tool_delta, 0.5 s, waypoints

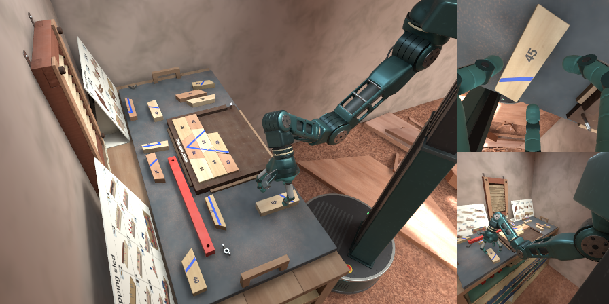R 165 780 578, 0 100 0, -36 0 93, 77, tips 0 -47 153, 40 23 153, -41 23 152. Base. Camera 872, 0 72 69, 100 -1 0

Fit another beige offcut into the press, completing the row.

R500499547500500500501t500500500i500500500m499500500
